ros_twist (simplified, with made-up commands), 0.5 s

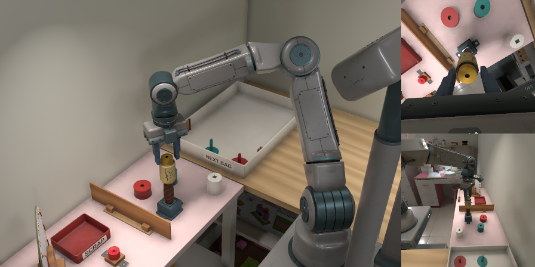R 510 75 208, 0 0 -100, -49 -87 1, 46. Camera -249 966 1108, 48 -66 -58, -81 -58 -1

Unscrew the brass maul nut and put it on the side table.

twist: {linear: {x: 0.000, y: 0.001, z: 0.000}, angular: {x: -0.01, y: -0.01, z: -2.14}}
gripper: {position: 0.046}
